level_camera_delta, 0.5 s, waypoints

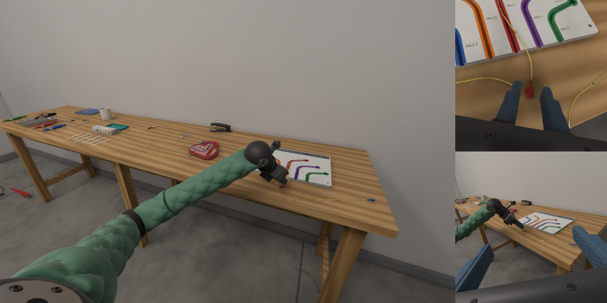R 491 230 175, -38 7 92, 91 -13 38, 110. L 208 453 652, 53 75 39, 60 0 -80, 28. Camera 499, 0 45 89, 100 0 0

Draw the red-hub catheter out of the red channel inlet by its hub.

R500500500500500500500 L509532506500496500500
